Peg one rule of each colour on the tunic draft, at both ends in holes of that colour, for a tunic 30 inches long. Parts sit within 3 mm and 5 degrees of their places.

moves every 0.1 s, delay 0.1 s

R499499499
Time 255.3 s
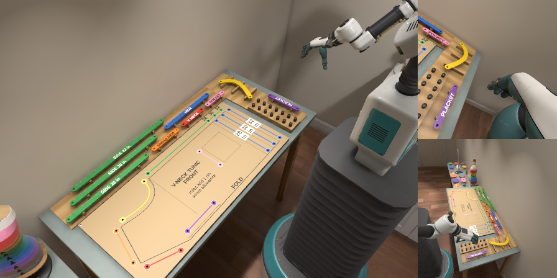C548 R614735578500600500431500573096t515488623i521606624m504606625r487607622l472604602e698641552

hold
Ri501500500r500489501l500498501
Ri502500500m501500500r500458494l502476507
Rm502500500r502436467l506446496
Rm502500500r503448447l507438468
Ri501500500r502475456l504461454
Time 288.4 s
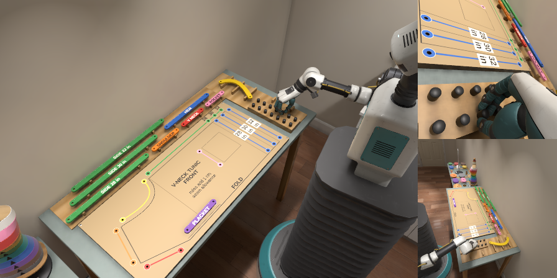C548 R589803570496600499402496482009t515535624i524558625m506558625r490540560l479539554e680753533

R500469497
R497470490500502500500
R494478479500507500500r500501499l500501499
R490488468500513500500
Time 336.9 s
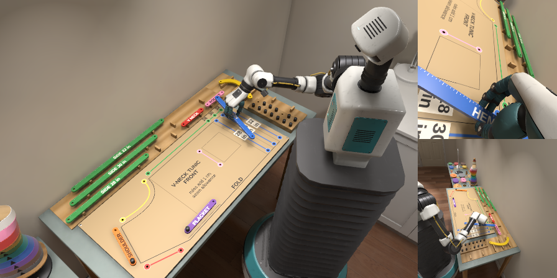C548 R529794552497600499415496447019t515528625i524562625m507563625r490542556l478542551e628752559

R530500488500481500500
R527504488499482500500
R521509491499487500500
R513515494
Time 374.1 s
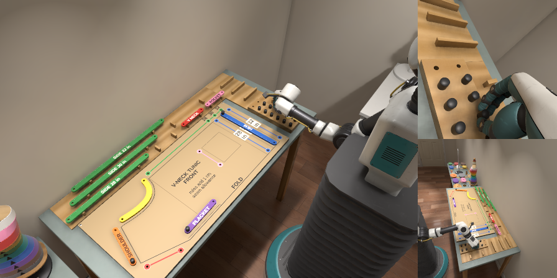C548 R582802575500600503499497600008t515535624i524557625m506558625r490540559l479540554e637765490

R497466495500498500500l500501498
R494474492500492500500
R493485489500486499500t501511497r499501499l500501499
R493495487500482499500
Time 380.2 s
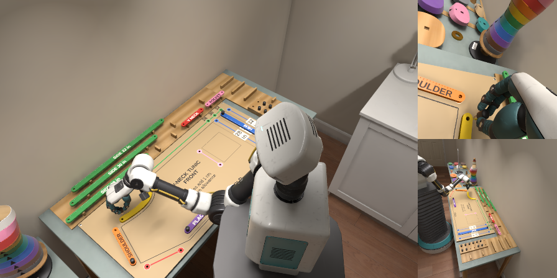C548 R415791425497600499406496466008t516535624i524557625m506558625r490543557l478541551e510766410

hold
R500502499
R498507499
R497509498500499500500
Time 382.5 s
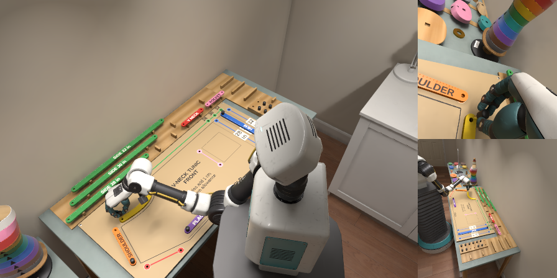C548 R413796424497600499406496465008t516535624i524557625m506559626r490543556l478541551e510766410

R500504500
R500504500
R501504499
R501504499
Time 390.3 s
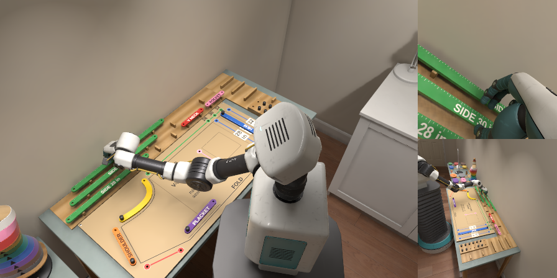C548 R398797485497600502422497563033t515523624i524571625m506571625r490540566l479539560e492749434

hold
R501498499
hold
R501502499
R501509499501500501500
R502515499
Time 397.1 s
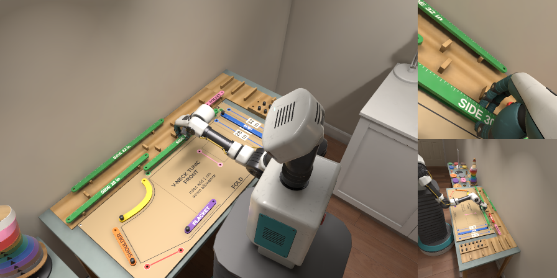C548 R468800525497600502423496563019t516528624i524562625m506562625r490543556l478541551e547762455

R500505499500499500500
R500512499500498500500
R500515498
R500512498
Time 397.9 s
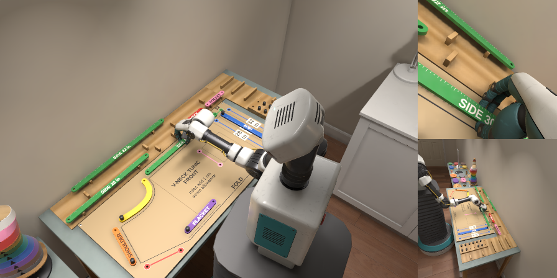C548 R468807525497600502421497562019t515528624i524562625m506562625r490543556l478541551e546762454

hold
hold
R500497500
hold
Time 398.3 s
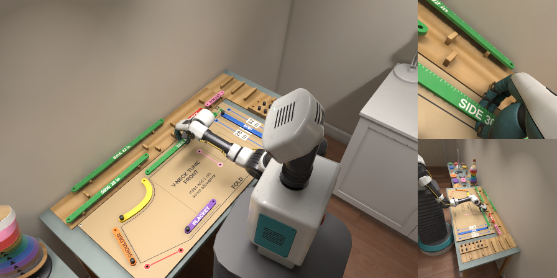C548 R468807525497600502421496562019t515528624i524562625m506562625r490543556l478541551e546762454

hold
hold
Rt500510498i499495499m500495498
Rt500503499i500498499m500498499
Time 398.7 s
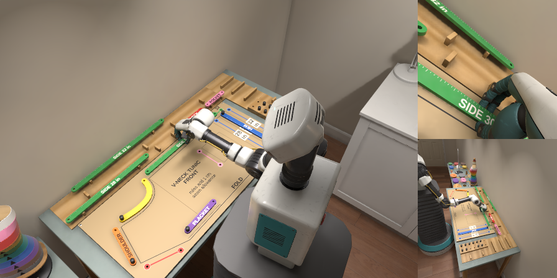C548 R468807525497600502421496562019t515528624i524562625m506562625r490543556l478541551e546762454

Rt500499500i500501500m500501500
Rt500497500i500503500m500503500
Rt500496500i500505500m500505500
hold
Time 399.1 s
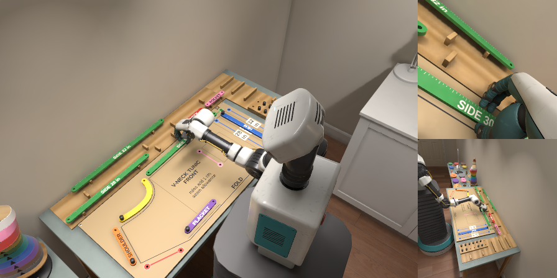C548 R468807525497600502421496562024t515525624i524564625m506564625r490543556l478541551e546762454

Rt500499500i500504500m500505500r500498503l500500502
Rr500497504l500499503
R501496498r500498507l501498506
R501487498i500501500l500499504
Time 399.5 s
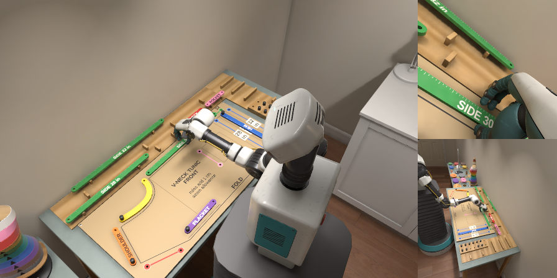C548 R468807525497600502421496562031t515524624i524569625m506570625r490541559l478541553e546762454

R502478499r500499503
R509472504500502500500r500500502l500500502
R520473509500505500500r500500502
R534481516500509500500
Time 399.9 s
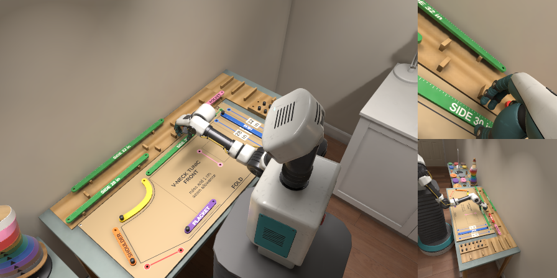C548 R470799526497600502423496563031t515524624i524570625m506570625r490540564l478540557e548762456

R544491521500512500500r500500502l500500502
R550497524500514500500r500500501
R552498526500515500500
R551498525500515500500
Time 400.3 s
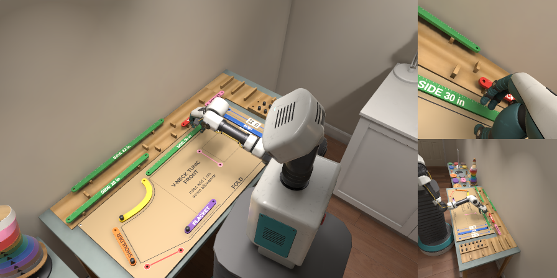C548 R488796535497600503434496575031t515524624i524570625m506570625r490540566l478539559e562760462

R550498525500515500500
R550498525500515500500
R550498525500515499500
R551499525500514499500
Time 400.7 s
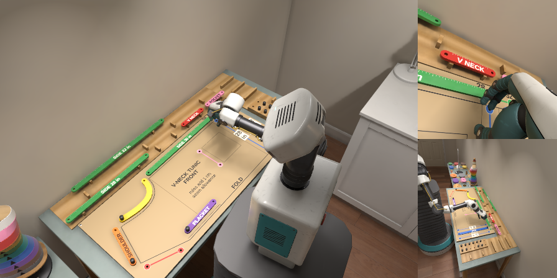C548 R505796545498600503449496586031t515524624i524570625m506570625r490540566l478540560e579754468

R551499525500514500500
R551498525500515500500
R550498525500515500500
R550498525500515499500
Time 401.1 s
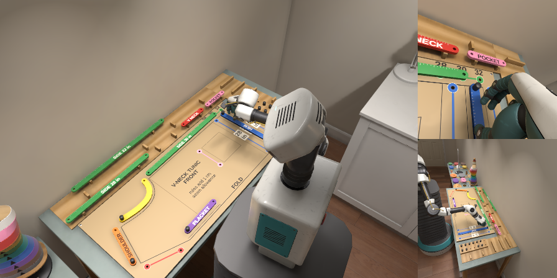C548 R528796557499600503470497595031t515524624i524570625m506570625r490540566l478540560e593743474

R550498524500515499500
R550498524501515500500
R550498525501514500500
R551498525500514500500
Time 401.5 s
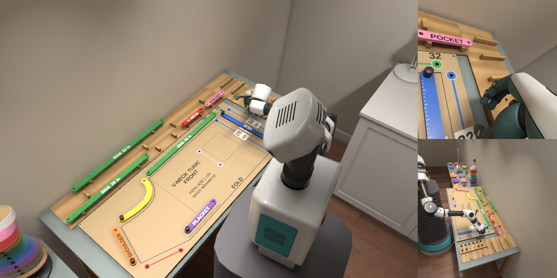C548 R548796567499600503490496599031t515524624i524570625m506570625r490540566l478540560e601732478

R550498524500515499500
R547498523500514499500
R542499520500513499500
R531501514501509500500
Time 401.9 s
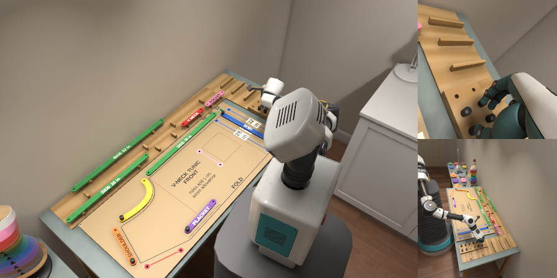C548 R568796577500600503509497600031t515524624i524570625m506570625r490540566l478540560e603727481

R519505507501505500500
R509503503500502499500
R503500500500501499500
hold
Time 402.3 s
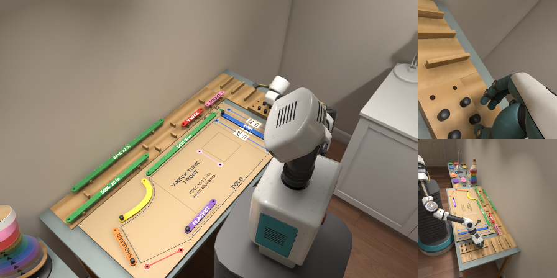C548 R575797581500600503516497599031t515524624i524570625m506570625r490540566l478540560e600729481

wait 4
R499497498
hold
hold
hold
Rt500504500i500495500m501495500
hold
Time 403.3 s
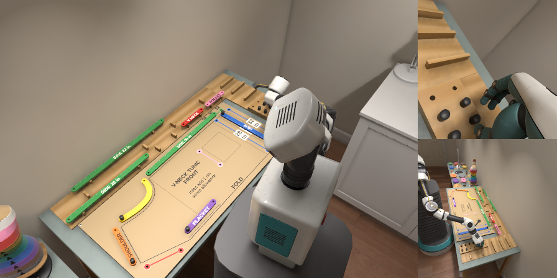C548 R575797581501600503516497599031t515524624i524570625m506570625r490540566l478540560e600729481

Rt500504500m500496500
Ri500499500
Rt500507499i499497499m500497499r500500498l501500499
Rt500501500i500499500m500499500r499500500l501500500
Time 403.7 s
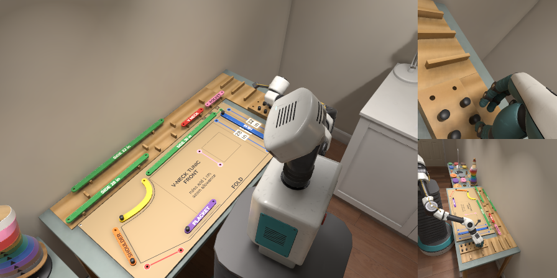C548 R575797581501600503516497599022t515528624i524565625m506565625r490540566l478540559e600729481

Rt500505499i500497499m500497499r500500499l501500499
Rt500497501i500501501m500501501r500500501l500499501
hold
Rt500497501
Rm500501500
R500499498
R500505497
R499512496
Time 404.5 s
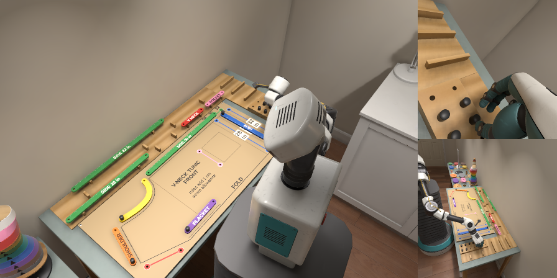C548 R575798581501600503516497599021t515529625i523564626m506565626r490540566l479539560e600729481

R499515497
R499514498
R499508498
hold
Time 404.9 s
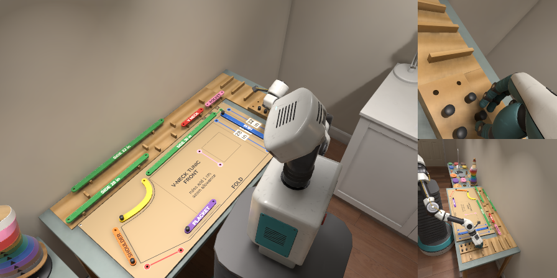C548 R575803581501600503516497599021t515529625i523564626m506565625r490540566l479539560e596734479

hold
Rt500506500i500494500m500495500
hold
Rt500506500i500493500m500495500
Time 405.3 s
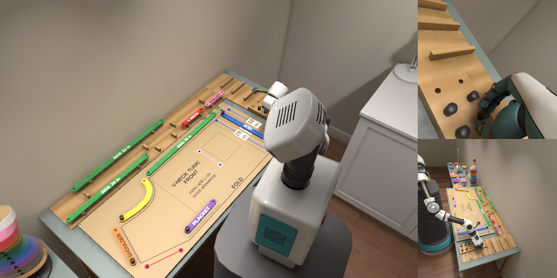C548 R575805580501600503516497599016t515531625i523562626m506563626r490540566l479539560e595735479

Rt500502499i500498499m500499499
Rt500506498i500496499m500497499r500500499l500501499
Rt501510497i499495498m500496498r500500497l501500497
Rt501512496i499494498m500495498
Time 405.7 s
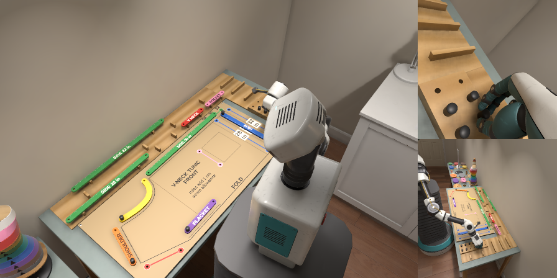C548 R575805581501600503516497599010t515534624i524558626m506560625r490540566l478539559e595735479

Rr500500497l501501497
Ri499494498m499495498r500500497l501501497
Rt501510497
R500496498r500500497l500500498
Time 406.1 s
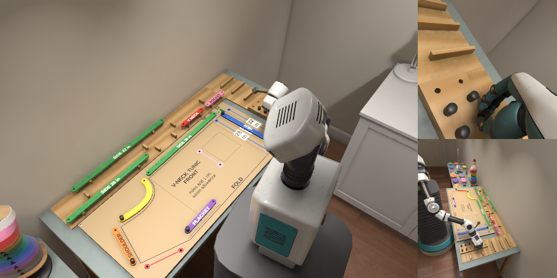C548 R575805581501600503516497599008t515536624i524558625m506559625r490540562l479540555e595735479

R500486499
R500475499r500501497l500500498
R498466497
R493466492500499501500
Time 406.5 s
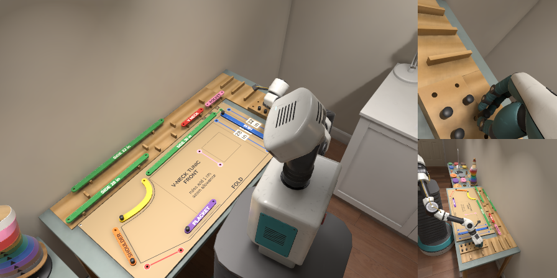C548 R575799581501600504516496599008t515536624i524558625m506559625r490540559l479540553e598732480

R478474483500494501500m500495498r500501498l500501498
R464485474500489500500
R455494467500486500500
R452497465500485500500r499501499l500501499
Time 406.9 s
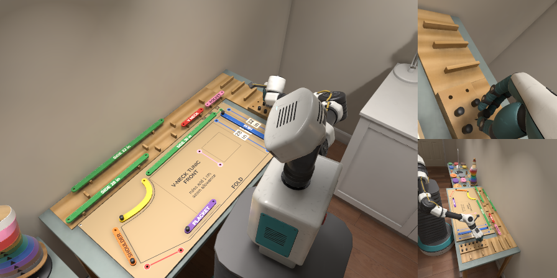C548 R565791574500600504507496600008t515536624i524558625m506559625r491541557l478541551e606715483

R452497464499485500500
R453497465499485500500
R453498465500485500500
R452498465500484501500
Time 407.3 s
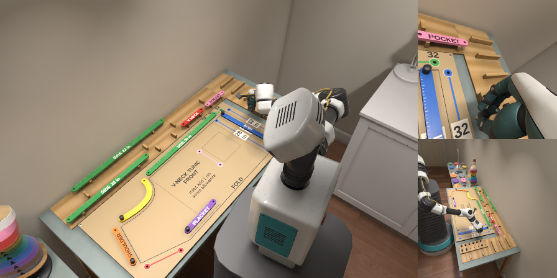C548 R546791560500600504486496599008t515536624i524557625m506559625r490542556l478542551e607712484

R452498466500484500500
R452498466500485500500
R452499466500485500500
R452498466500485500500
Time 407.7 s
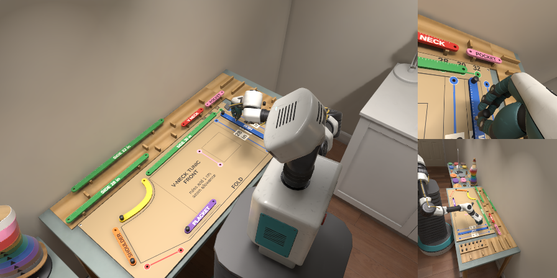C548 R527791547499600504466496594008t515536624i524557625m506559625r490542556l478542551e604730477

R451498466500484500500
R452499466500485501500
R452499467500485501500
R452499467500485500500
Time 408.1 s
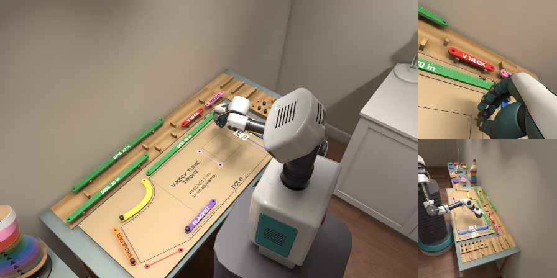C548 R508791533497600503447496585008t515536624i524557625m506559625r490542556l478542551e592749469

R452499466500484500500
R452499466500485500500
R452499466500485500500
R452498466500485500500
